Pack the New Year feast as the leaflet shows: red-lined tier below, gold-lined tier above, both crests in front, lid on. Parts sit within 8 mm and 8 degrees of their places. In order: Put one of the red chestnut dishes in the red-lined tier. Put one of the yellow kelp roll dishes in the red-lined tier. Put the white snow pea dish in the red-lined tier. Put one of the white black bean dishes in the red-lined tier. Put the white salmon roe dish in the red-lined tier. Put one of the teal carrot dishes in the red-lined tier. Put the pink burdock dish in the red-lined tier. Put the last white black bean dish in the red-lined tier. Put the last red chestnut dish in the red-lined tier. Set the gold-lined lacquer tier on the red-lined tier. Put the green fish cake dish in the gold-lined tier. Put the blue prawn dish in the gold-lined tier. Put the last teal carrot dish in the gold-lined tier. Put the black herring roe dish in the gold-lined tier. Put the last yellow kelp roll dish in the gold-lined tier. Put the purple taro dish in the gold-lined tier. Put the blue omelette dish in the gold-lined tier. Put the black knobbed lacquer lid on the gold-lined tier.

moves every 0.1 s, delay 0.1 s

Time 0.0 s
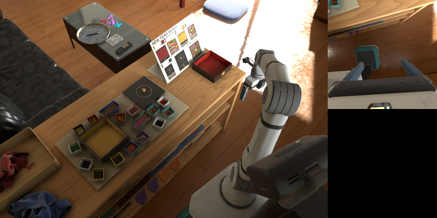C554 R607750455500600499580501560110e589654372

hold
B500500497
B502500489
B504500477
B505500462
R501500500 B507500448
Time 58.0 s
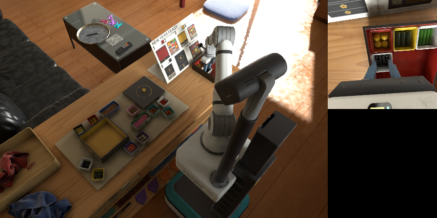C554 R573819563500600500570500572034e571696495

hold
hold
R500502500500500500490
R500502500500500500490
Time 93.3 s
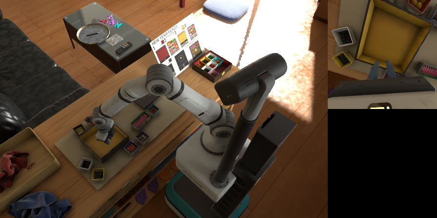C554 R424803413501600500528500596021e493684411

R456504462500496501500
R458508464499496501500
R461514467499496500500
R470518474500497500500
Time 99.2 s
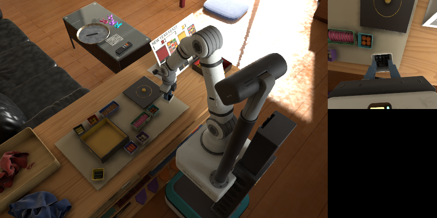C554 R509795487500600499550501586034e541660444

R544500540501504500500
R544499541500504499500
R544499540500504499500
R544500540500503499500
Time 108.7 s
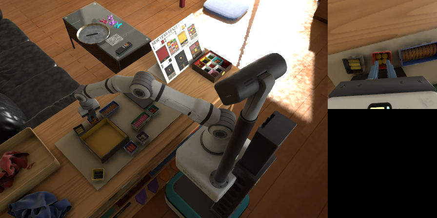C554 R398816459500600500579500562021e478713438

R500506500
R500506500
R500505500500500500517
R500503500
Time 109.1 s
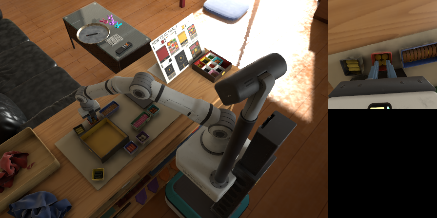C554 R398818459500600500579500562021e478715438

R500502500
hold
hold
hold
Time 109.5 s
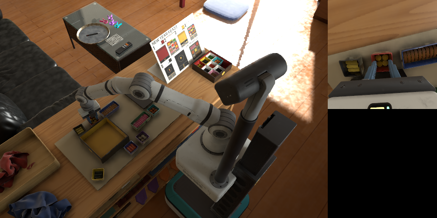C554 R398819459500600500579500562034e477715438

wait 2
R500494500
R500485500501500500500
R501469500
R504457501
R515455508
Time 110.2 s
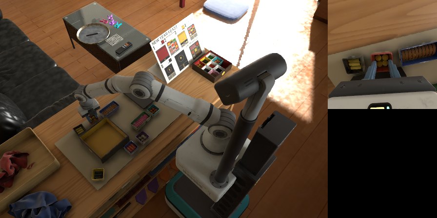C554 R398813459500600500579500562034e479712437

R529461516
R541473523
R547484525500499500500
R550494527
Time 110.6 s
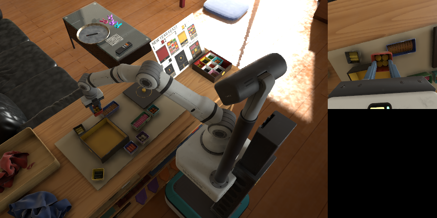C554 R411797467500600501579500562034e491692440

R551498528500499499500
R552499528500499499500
R552499528
R551499528500499500500
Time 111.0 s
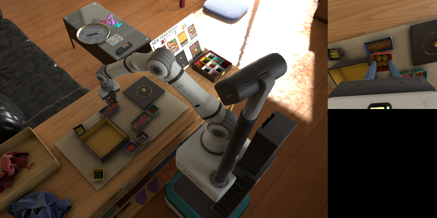C554 R429796477500600500577500563034e500684444

R551499528
R551500528500499499500
R551500528
R551500528500499499500
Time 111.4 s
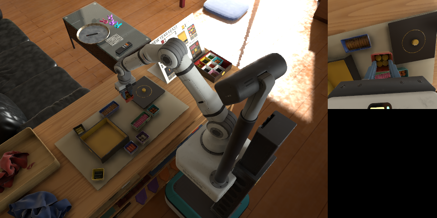C554 R453796490500600500577500564034e514676450

R551499528
R551499528
R551499528500499500500
R551500527
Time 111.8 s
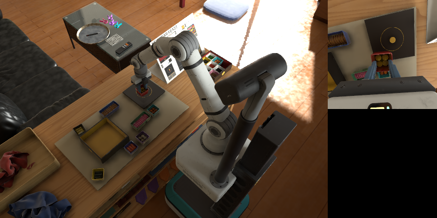C554 R472795500500600500576500565034e522672454

R551499528
R551499528501499499500
R551500528
R551500528
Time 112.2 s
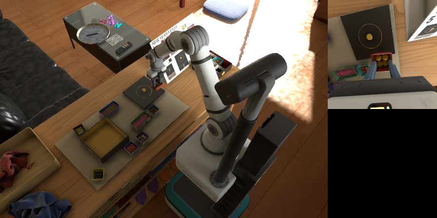C554 R493795512499600500575501566034e533670459

R551499528500499499500
R551499528
R551500528
R551500528
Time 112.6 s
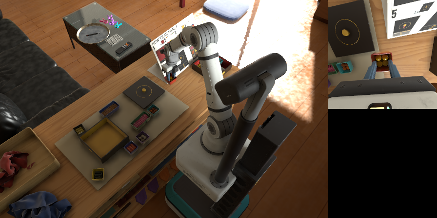C554 R517796525500600500574500567034e545670466

R551499528500499500500
R551499528
R551500528
R551500528501499499500
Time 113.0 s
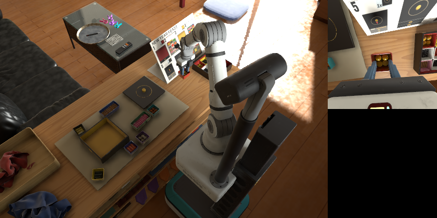C554 R535795535499600499574501568034e553671471

R551499528
R551499527
R551500528500499500500
R551500528
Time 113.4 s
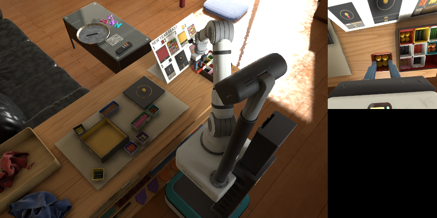C554 R556795546500600500573500568034e563675477

R551499528500499499500
R551499527
R551500528
R551503528
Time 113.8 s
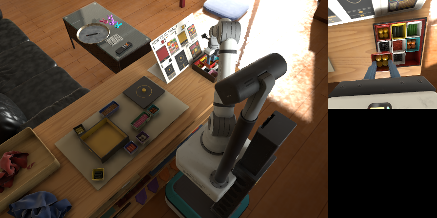C554 R580795559500600500572500569034e575683485

R550506528501499500500
R546511525
R539516521
R526518514500499499500
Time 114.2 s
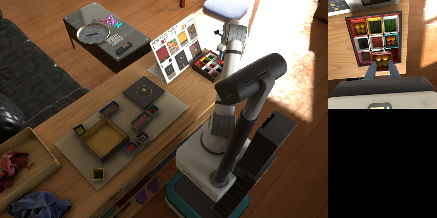C554 R598798569499600500571501570034e583691491

R514517508
R505511503
R501506501
hold
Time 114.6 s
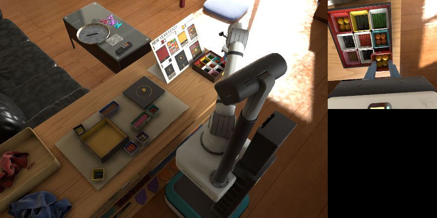C554 R605805574500600500571500571034e588699495

hold
hold
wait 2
R499506501
R499514501
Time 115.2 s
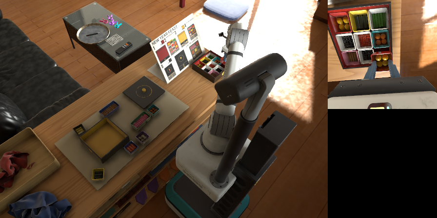C554 R605806574500600500571500571034e587699495

R499522501
R499525500
R500524500
R500519500
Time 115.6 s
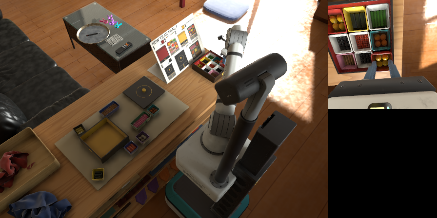C554 R605814574500600500571500571034e588703498

R500513500
R500507500
hold
hold
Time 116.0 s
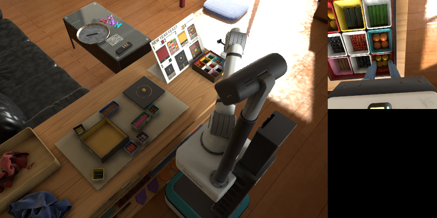C554 R605819574500600500571500571034e588707499

R500501500500501500490
R500501500500501500490
R500501500500500500490
R500501500501500500490
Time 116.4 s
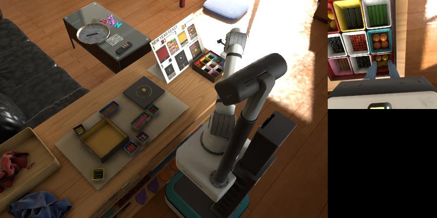C554 R605820574500600500571500570024e588707499

hold
R500499500500500500500
R500496500
R500490500
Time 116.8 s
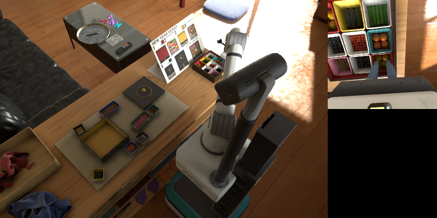C554 R605820574500600500571500570022e588707499

R499478498
R497464496500501500500
R487461488500504500500
R473471475500507500500
